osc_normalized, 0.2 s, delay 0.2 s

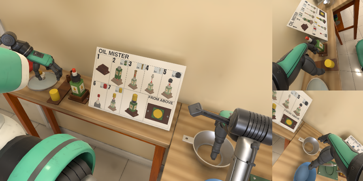R 352 -510 246, 0 0 -100, 100 0 0, 96, tips 15 -12 123, 21 106 124, 4 106 125, -13 107 122, -28 104 102. L 426 238 146, 1 0 -100, -52 86 -1, 68, tips 15 -5 124, 23 -88 126, 7 -88 125, -10 -40 66, -21 -39 60. Base. Camera -27 -414 705, 67 30 -68, 43 -90 3

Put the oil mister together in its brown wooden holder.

[0.000, 0.000, 0.000, 0.000, 0.000, 0.000, -1.00, 0.000, 0.000, 0.000, 0.000, 0.000, 0.000, 0.000, 0.000, 0.000, 0.000, 0.000, 0.000, 0.000, 0.000, 0.000, 0.001, 0.000, -0.114, -0.004, 0.003, 0.054, -0.42, 0.000, 0.000, 0.000, 0.000, 0.000, 0.000, 0.000, 0.000, 0.000, 0.000, 0.000, 0.000, 0.000, 0.000, 0.000, 0.000, 0.000, 0.000]
